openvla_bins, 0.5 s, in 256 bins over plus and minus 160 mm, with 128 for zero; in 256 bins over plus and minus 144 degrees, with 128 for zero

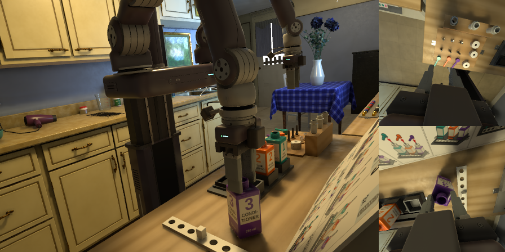R 107 110 495, 11 96 24, -67 25 -70, 43. L 432 -169 1019, 11 97 22, -67 24 -70, 40. Base. Camera 347, -11 -97 -23

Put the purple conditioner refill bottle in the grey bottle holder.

128 129 128 128 128 128 54 128 128 128 128 128 128 109 128 128 128
